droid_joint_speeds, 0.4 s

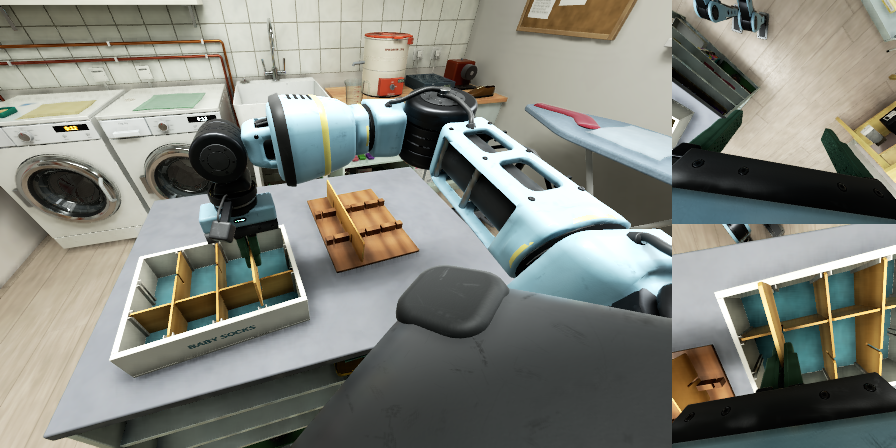R joints 128 39 -97 99 100 -87 86, 514 -183 108, -5 3 -100, 44 90 1, 3. L joints 28 116 26 118 124 -97 37, 356 384 291, 0 0 -100, 0 100 0, 110. Torso joints 378. Base. Head -46 41. Camera 183 -61 468, 52 -54 -65, -72 -69 0

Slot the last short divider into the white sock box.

[-0.05, 0.01, -0.04, 0.07, -0.12, 0.07, 0.05, 1.00, 0.00, 0.00, 0.00, 0.00, 0.00, 0.00, 0.00, 0.00, 0.000, 0.000, 0.000, 0.000, 0.00, 0.00]
